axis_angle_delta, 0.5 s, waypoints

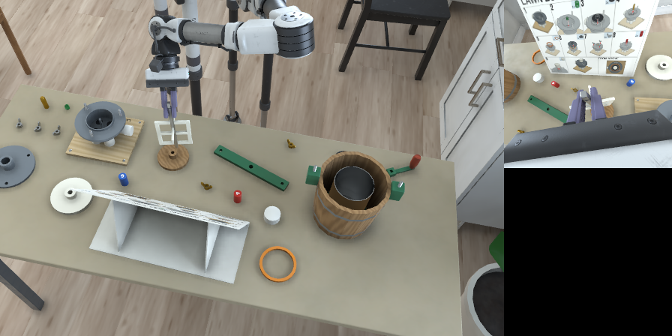R 426 -372 250, 60 -29 -74, -45 -89 -2, 11. Base. Camera 1238 -642 1278, -45 31 -84, 51 86 4

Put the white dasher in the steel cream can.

position: 13.8 7.0 12.8; rotation: -0.13 -0.12 -0.99 4.9; gripper: 0.0
base: 0.0 0.0 0.0
